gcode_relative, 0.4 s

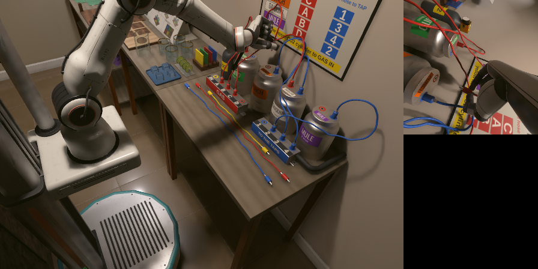R 900 71 324, 90 -29 -31, 32 95 3, 3, tips 25 49 154, 26 81 156, 9 64 88, -15 62 79, -32 60 72. Base. Camera 69 -696 866, 36 59 -72, 87 -50 2

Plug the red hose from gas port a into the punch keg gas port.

G91 G1 X0.0 Y-0.2 Z-24.0 A-0.8 B0.0 C0.0 S0.0
M100 (middle) 0.0 0.0 1.1
